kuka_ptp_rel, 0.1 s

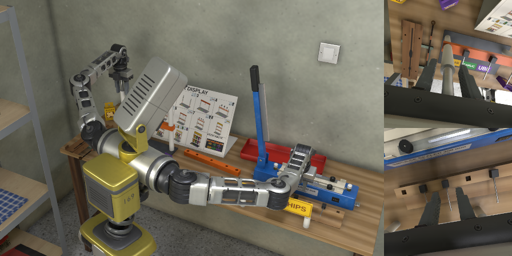R joints 83 54 -87 70 -94 71 1, 573 -377 118, 25 7 -97, 26 -97 0, 29. L joints 122 64 -118 56 -79 99 3, 456 552 270, 0 -1 -100, 24 -97 0, 40. Torso joints 368. Base. Camera -756 -969 1294, 63 56 -54, 66 -75 0

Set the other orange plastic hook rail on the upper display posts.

L: PTP_REL {A1 0.30, A2 -0.13, A3 0.08, A4 -0.26, A5 -0.09, A6 0.41, A7 -0.13}
